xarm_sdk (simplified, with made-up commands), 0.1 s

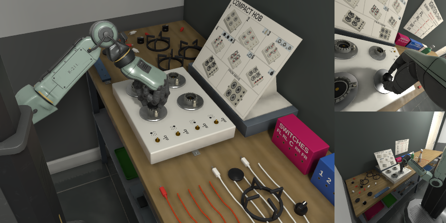R 197 -401 906, 1 -3 -100, -42 -91 2, 18, tips 19 30 148, 20 79 150, 9 54 76, -14 51 67. Base. Camera -621 -313 1559, 76 -12 -64, -15 -99 1
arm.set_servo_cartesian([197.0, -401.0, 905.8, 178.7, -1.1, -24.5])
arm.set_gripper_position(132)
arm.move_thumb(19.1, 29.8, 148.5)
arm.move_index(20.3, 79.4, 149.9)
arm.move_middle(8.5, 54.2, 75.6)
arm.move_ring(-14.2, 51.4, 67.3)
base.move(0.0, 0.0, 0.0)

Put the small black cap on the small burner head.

arm.set_servo_cartesian([197.3, -401.5, 903.7, 178.7, -1.1, -24.5])
arm.set_gripper_position(21)
arm.move_thumb(20.0, 37.1, 147.0)
arm.move_index(21.3, 73.0, 148.4)
arm.move_middle(8.5, 53.4, 76.3)
arm.move_ring(-13.7, 51.0, 67.6)
